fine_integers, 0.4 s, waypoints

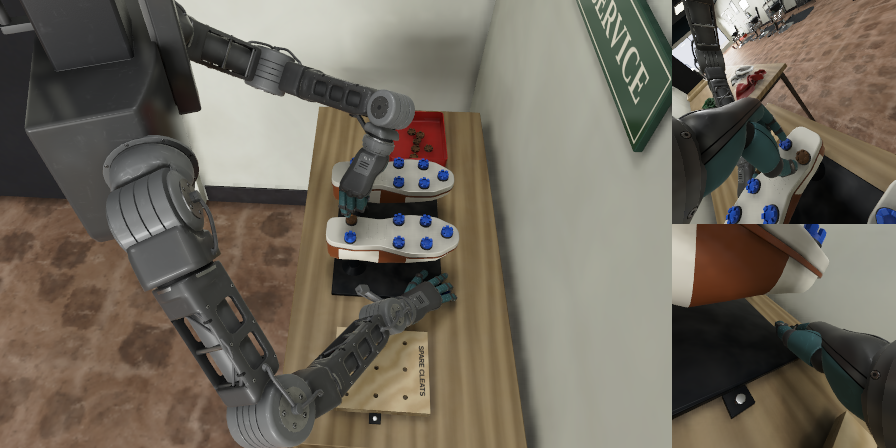R 504 -197 -8, 20 25 -95, 93 25 26, 21, tips 60 94 84, 32 133 108, 6 128 122, -20 120 117. L 388 -41 213, 0 1 -100, 75 66 0, 22, tips 15 -21 125, 15 -72 126, 7 -43 74, -10 -40 66. Base. Camera 153 -757 1107, 16 60 -79, 96 -27 -1
50425,-19693,-779,18567,24760,5088,2132,5966,9418,8385,3248,13277,10796,614,12823,12176,-1998,11987,11709,38767,-4093,21323,-12947,-28562,-72,2213,1534,-2083,12453,1519,-7243,12583,651,-4348,7398,-1001,-4045,6561,0,0,0

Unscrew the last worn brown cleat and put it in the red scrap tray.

49991,-19735,323,18631,24790,5030,4481,6680,8903,8586,3461,14575,9308,574,15592,9880,-2234,14624,9452,38672,-4082,21255,-12942,-28553,-74,2220,1550,-2089,12452,1571,-7159,12578,646,-4368,7388,-999,-4043,6508,-14,4,-2
